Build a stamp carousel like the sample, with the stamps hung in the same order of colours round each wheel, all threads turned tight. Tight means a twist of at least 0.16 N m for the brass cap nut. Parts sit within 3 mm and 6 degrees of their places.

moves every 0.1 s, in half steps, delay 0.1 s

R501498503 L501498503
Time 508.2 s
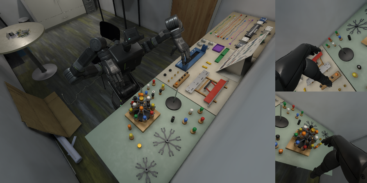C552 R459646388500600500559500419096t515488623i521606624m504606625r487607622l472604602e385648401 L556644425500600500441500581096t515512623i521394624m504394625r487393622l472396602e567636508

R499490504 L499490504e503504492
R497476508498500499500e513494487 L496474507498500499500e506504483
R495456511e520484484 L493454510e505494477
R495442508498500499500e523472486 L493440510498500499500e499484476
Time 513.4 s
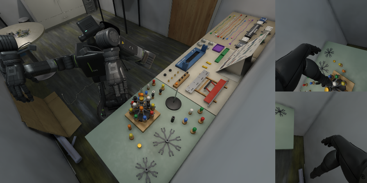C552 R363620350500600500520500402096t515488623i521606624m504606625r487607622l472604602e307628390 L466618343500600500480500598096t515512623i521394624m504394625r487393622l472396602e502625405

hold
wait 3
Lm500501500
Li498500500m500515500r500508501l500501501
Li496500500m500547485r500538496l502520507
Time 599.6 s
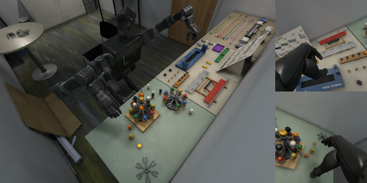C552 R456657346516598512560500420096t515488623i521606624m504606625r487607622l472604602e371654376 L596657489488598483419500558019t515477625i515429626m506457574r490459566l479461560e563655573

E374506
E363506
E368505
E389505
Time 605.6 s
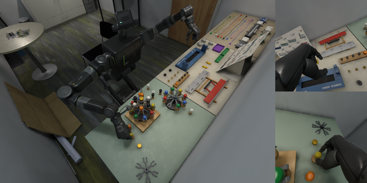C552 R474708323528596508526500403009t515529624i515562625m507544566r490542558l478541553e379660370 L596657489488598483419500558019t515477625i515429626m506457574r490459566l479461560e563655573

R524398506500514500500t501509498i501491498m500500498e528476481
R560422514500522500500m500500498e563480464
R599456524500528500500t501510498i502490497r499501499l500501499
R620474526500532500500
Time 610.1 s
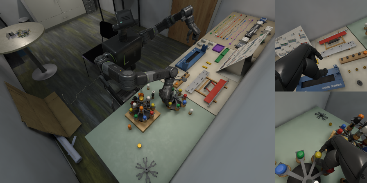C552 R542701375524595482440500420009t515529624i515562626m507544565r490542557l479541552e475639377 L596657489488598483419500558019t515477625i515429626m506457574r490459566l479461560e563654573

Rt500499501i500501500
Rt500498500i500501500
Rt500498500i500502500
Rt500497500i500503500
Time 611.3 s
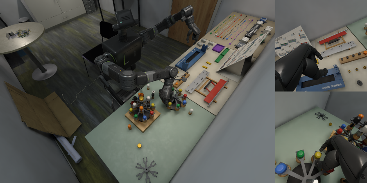C552 R542699376524595481440500420018t515524625i515570626m507544572r490539564l478540557e475636377 L596657489488598483419500558019t515477625i515429626m506457574r490459566l479461560e563654573

R442468564499522497500m500500502e498432529
R428482582498528499500r500501501e502434535
R422494585500530500500m500500501r500501501l501499501e506448535
R420502584500532500500e507450538
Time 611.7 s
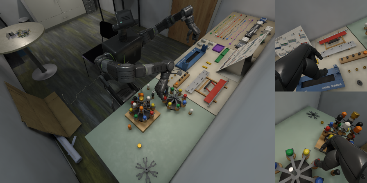C552 R531694388522595477429500430018t515524625i515569626m506544574r490540565l478540559e475624383 L596657489488598483419500558019t515477625i515429626m506457574r490459566l479461560e563655573

R417512582500532500500e510466533
R413518580500532500500
R413524580500532500500
R414526579500532500500
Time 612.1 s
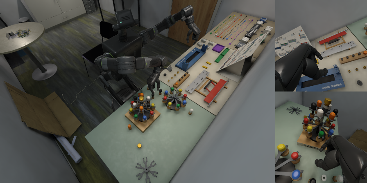C552 R516696404518594472416500446017t515524625i515569626m506544574r490540566l479539559e476619388 L596657489488598483419500558019t515477625i515429626m506457574r490459566l479461560e563654573

R414526579500532500500
R416524575500530500500
R418524572500528500500
R433520557500524500500e519516510
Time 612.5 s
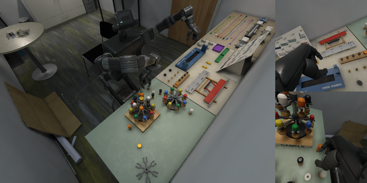C552 R500701418513594468407500464017t515524625i515569626m506544574r490540566l479539559e480620391 L596657489488598483419500558019t515477625i515429626m506457574r490459566l479461560e563654573

R453514541500518500500e518528501
R475506521e512528495
Re505514496
hold
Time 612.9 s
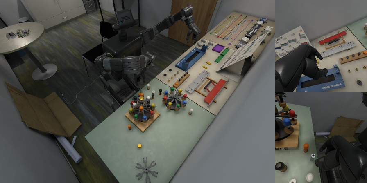C552 R492704425509594466404500473017t515524625i515569626m506544574r490540566l479539559e482624391 L596657489488598483419500558019t515477625i515429626m506457574r490459566l479461560e563655573

hold
hold
R501516494
R502534488
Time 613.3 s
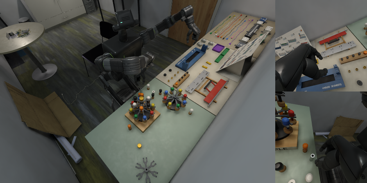C552 R492705425509594467404500473017t515524625i515569626m506544574r490540566l479539559e482625390 L596657489488598483419500558019t515477625i515429626m506457574r490459566l479461560e563655573

R502550480
R502556479t500505500i500496500
R502552480t500507500i500491500
R501542485i500494500
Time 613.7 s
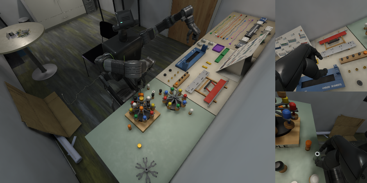C552 R493716421509594467404500473010t515529625i515564626m506544574r490540566l479539559e484631389 L596657489488598483419500558019t515477625i515429626m506457574r490459566l479461560e563655573

R499524493t500506500i500493500
R497508496t500502499i500497499
Rt500506498i501492498m500500499r500500499l500500499
Rt501511497i502489497m500500497r500500497l500500497
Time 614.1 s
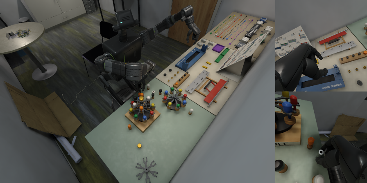C552 R493718420509594467404500473005t515532624i516560625m506544574r490540566l479539559e485633388 L596657489488598483419500558019t515477625i515429626m506457574r490459566l479461560e563655573

Rt501513496i502488496l501500497
R501488498500498500500m500500497r500500497
R506468497500494500500m500500497r500500497l501501498
R525446487500486500500m500500497l501500498
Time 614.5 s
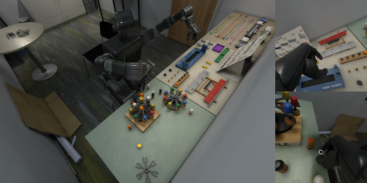C552 R494716420510594467404500472002t515534624i516559625m506544570r490540562l479539556e484632388 L596657489488598483419500558019t515477625i515429626m506457574r490459566l479461560e563655573

R551432473500476500500t502511497m500500497r500500497l500500498
R573428462500468500500m500500497r500500497l500500498
R583426456500464500500
R586426455501464498500m500500497r500501497l500501498e481448515
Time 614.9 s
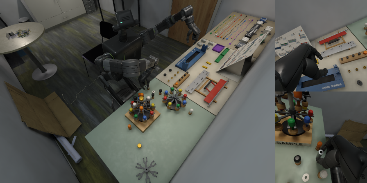C552 R506703414515594470411500454003t515534624i516558625m506544567r490540559l479540553e480625388 L596657489488598483419500558019t515477625i515429626m506457574r490459566l479461560e563655573

R587426454499462497500e480440524
R586424455499462497500e483448523
R585426457498462499500m500501498r499501499l500501499e486468513
R586426455498462499500e487478507
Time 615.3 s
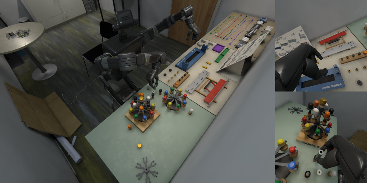C552 R523689405523594475425501434003t515534624i516558625m506545564r490541557l479540552e476615391 L596657489488598483419500558019t515477625i515429626m506457574r490459566l479461560e563654573

R586428455498462499500e490482506
R587426454499462497500m500500499r500502499l500501499
R587426454501462498500
R584428454501462498500
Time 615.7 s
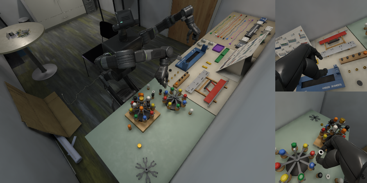C552 R541675397528594481443501418003t515534624i516558625m506545563r490543556l478542551e474613392 L596657489488598483419500558019t515477625i515429626m506457574r490459566l479461560e563654573

R585428457499462497500
R569450465499470497500
R544490478499480497500
R522516489
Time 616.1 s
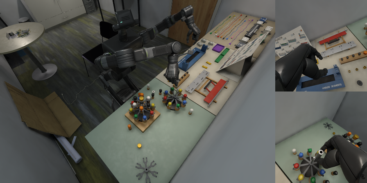C552 R554666390532594488461501408003t515534624i516558625m506545563r490543556l478542551e475613392 L596657489488598483419500558019t515477625i515429626m506457574r490459566l479461560e563654573

R506516497498496499500
hold
hold
hold
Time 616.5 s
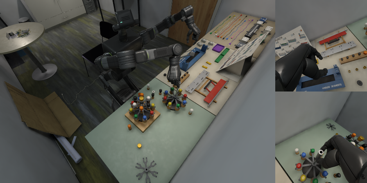C552 R556668390532594488463501407003t515534624i516558625m506545563r490543556l478542551e476614392 L596657489488598483419500558019t515477625i515429626m506457574r490459566l479461560e563654573

R496498500499500497500
R494500499497500496500
hold
R494500499496500498500
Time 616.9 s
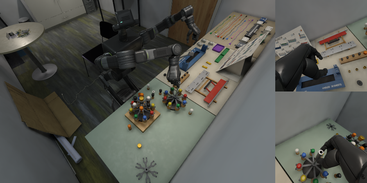C552 R555669389534593487463500407003t515534624i516558625m506545563r490543556l478542551e476614392 L596657489488598483419500558019t515477625i515429626m506457574r490459566l479461560e563654573

hold
hold
hold
R497500501
R497502501501500503500
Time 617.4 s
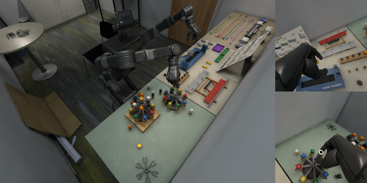C552 R555669389534593486463499407003t515534624i516558625m506545563r490543556l478542551e476614392 L596657489488598483419500558019t515477625i515429626m506457574r490459566l479461560e563654573

R497506501
R498508499t503512497i501490497
hold
R496502500
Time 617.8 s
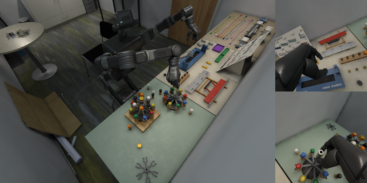C552 R555671389533594486463499407003t516534624i516559625m506545563r490543556l478542551e476615392 L596657489488598483419500558019t515477625i515429626m506457574r490459566l479461560e563654573

R496498500t502510497
Rt501508497i502490497
Ri501491497
R497508501t500507498i501492498
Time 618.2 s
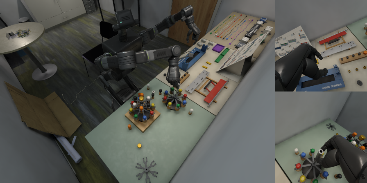C552 R555671389533593486463499407003t516534624i516559626m506545563r490543556l478542551e476615392 L596657489488598483419500558019t515477625i515429626m506457574r490459566l479461560e563654573

R497526501498500499500i501492497
R497550501496500500500t501509498i502490497
R497572501495500502500
R496584503495500502500i501491497
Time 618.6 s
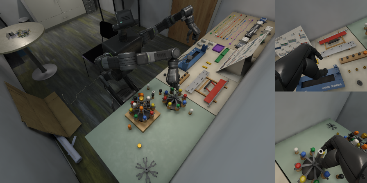C552 R555679389532593484463497407003t516533624i516559625m506545563r490543556l478542551e478618391 L596657489488598483419500558019t515477625i515429626m506457574r490459566l479461560e563654573

R497576501
R499556502496500500500t500505499i500495499
R497538501t500500499i501500500
R497520501t500499500i500501500
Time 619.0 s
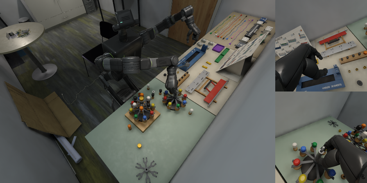C552 R555692389532593481463494407004t516533625i516560626m506545563r490543556l478542551e482624391 L596657489488598483419500558019t515477625i515429626m506457574r490459566l479461560e563654573

Rt500498500i500501500
R497500501t501498500i500502500
Rt501497500i500503500
Rt500493500i500508500m500499504r500499504l500499503
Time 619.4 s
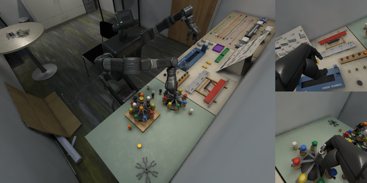C552 R555693389532593481463494407008t517531624i516562626m506545563r490543556l478542551e482625391 L596657489488598483419500558019t515477625i515429626m506457574r490459566l479461560e563654573

Rt499494500i499507500
Rm500499508r500498507l501498506
Rm500500505l500499503
R493496501t499499500m500501504r500500503l500500503
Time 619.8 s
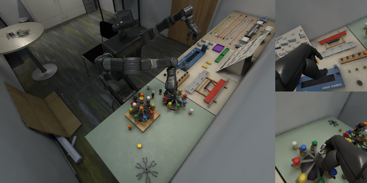C552 R555693390532593481463494407016t516525624i515569626m506544570r490541562l478540556e482625391 L596657489488598483419500558019t515477625i515429626m506457574r490459566l479461560e563654573

R479488505505500498500t499495500i500504500m500500502r500500502l500500502
R462478502509500496500m500500502r500500502
R450478471509500496500m500500502
R446486432507500499500m500500502r500500502l501500501
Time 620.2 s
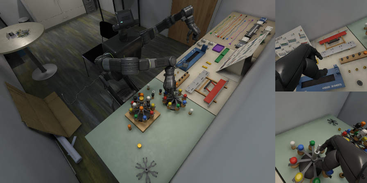C552 R550690389534593485463499407023t515521624i515572626m506544572r490541565l478540558e477622386 L596657489488598483419500558019t515477625i515429626m506457574r490459566l479461560e563654573

R450496400r500499501
R457502390
R460504385501500503500m500499501l500499501
R460504385
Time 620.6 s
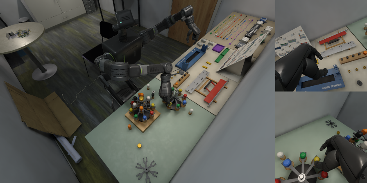C552 R541691369533594487463500407023t515520624i515573626m506544573r490540566l479540559e464623376 L596657489488598483419500558019t515477625i515429626m506457574r490459566l479461560e563654573

R459502387m500500501
R458504389
R456506388499500502500
R453508388501500503500
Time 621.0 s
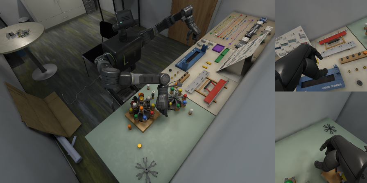C552 R534692347532594487463500407023t515520624i515573626m507544574r490540566l478539559e452626368 L596657489488598483419500558019t515477625i515429626m506457574r490459566l479461560e563654573

R450512391
R447514392
R443518394500500500500
R442520396499500502500
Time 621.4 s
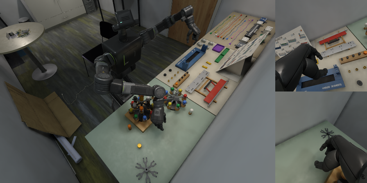C552 R524695326530595488463500407023t515520624i515573626m507544574r490540566l478539559e442630363 L596657489488598483419500558019t515477625i515429626m506457574r490459566l479461560e563654573

R442522396e465520485
R443524399499500502500e466530484
R441524400e467544482
R438528400502500501500
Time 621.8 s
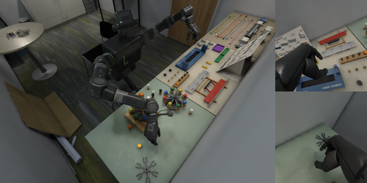C552 R513700306529595488463500407023t515520624i515573626m507544574r490540566l478539559e435637360 L596657489488598483419500558019t515477625i515429626m506457574r490459566l479461560e563655573

R438530400
R437534402
R439538408499502502500
R442536414
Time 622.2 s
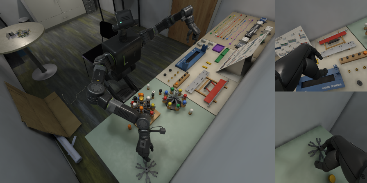C552 R502706287528595489463501407023t515520624i515573626m507544574r490540566l478539559e432644358 L596657489488598483419500558019t515477625i515429626m506457574r490459566l479461560e563654573

R455530432499500502500
R467520452
R482510474
hold
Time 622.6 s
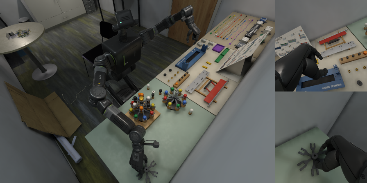C552 R495711277528596489463500407023t515520624i515573626m507544574r490540566l478539559e432649357 L596657489488598483419500558019t515477625i515429626m506457574r490459566l479461560e563654573

hold
hold
hold
hold
R499498502
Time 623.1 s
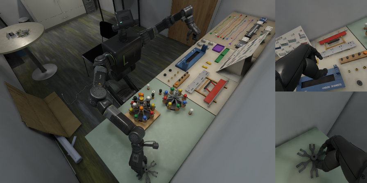C552 R495712277527596489463500407023t515520624i515573626m507544574r490540566l478539559e433649357 L596657489488598483419500558019t515477625i515429626m506457574r490459566l479461560e563654573

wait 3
R505518498
R511538497t500503500i500495500
R515550494t500509500i500493500
R513544493t500511500
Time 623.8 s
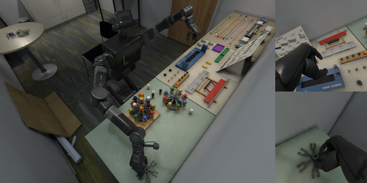C552 R496716276527596489463500407021t515521624i515571626m507544574r490540566l478539559e436653357 L596657489488598483419500558019t515477625i515429626m506457574r490459566l479461560e563654573

R506528497t500505500i500493500
Rt500504500
Rt500502499i500494498
Rt501508498i501492497m500500497r500501498l500500498
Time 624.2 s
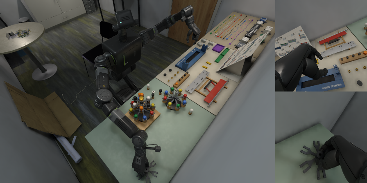C552 R498721275527596489463500407011t515528625i515565626m507544574r490540566l478539559e438655358 L596657489488598483419500558019t515477625i515429626m506457574r490459566l479461560e563654573

Rt501510497i501490497r500500497l501500497
R501488503t501511497m500500497
R502468508500498500500t501511497m500500497r500500497l501501497
R513450527500496500500i502490497m500500497r500500497
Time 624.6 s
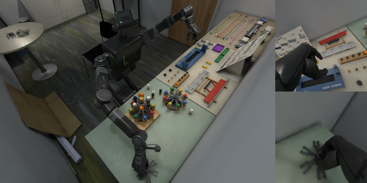C552 R498720276527596489463500407009t515529624i515564626m507544571r490540563l479539557e438654357 L596657489488598483419500558019t515477625i515429626m506457574r490459566l479461560e563654573

R526444557500492500500i502489497m500500497l501501498
R540444581500490500500m500500497r500500497l500500498
R545446590500488500500e479450505
R549446595500486500500m500500497r500501497l500500498e490452506
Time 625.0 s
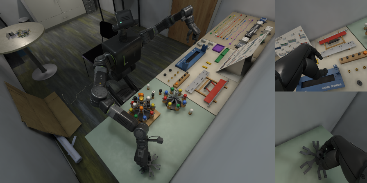C552 R505709289528595490469499405009t515530624i516564626m507544567r490540559l479540554e433645358 L596657489488598483419500558019t515477625i515429626m506457574r490459566l479461560e563654573

R549446595502486501500
R549446595503488499500m500500497l500501498
R547446594503488499500m500500497r499501498
R546446595500488500500
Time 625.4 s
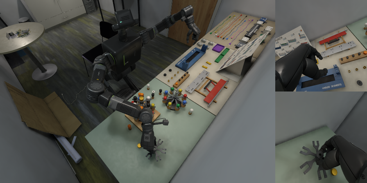C552 R513701305529595493476500403009t515530624i516564626m507544565r490541557l479541552e432638359 L596657489488598483419500558019t515477625i515429626m506457574r490459566l479461560e563654573

R546446595500486500500
R546448595500486500500m500501499r500502499l500501500
R548448596503486499500e525462516
R547452598502488501500
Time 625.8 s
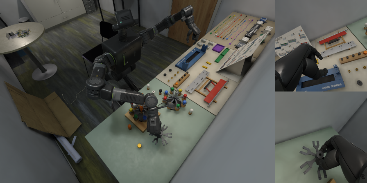C552 R524689326529595495486500401010t515530624i516564626m507545562r490543556l478542551e435631361 L596657489488598483419500558019t515477625i515429626m506457574r490459566l479461560e563654573

R545452597500488500500
R544452599500486500500
R542452598500486500500
R544454599502488501500
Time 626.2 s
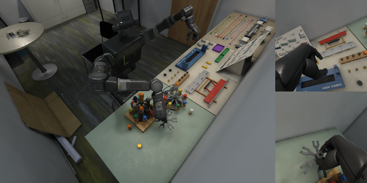C552 R532682342529596497493499400010t515530624i516564626m507545562r490543556l478542551e441625365 L596657489488598483419500558019t515477625i515429626m506457574r490459566l479461560e563655573

R545456597501488498500
R547460598501488498500e548466533
R546462600500486500500
R548464601500486500500
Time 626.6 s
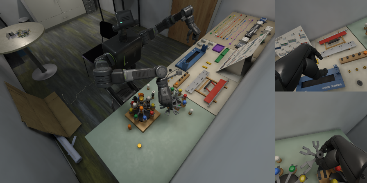C552 R542673364530595500502499400010t515530624i516564626m507545562r490543556l478542551e450619371 L596657489488598483419500558019t515477625i515429626m506457574r490459566l479461560e563654573

R550470600502488501500
R551474598500488500500
R551476596500488500500
R538492577501490498500
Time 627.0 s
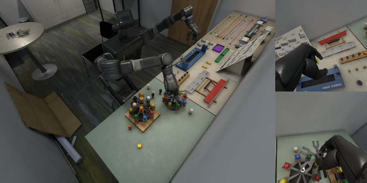C552 R553668383529596502510499401010t515530624i516564626m507545562r490543556l478542551e462615379 L597657489488598483419500558019t515477625i515429626m506457574r490459566l479461560e563654573

R522514548501494498500
R507526517
hold
R496504498
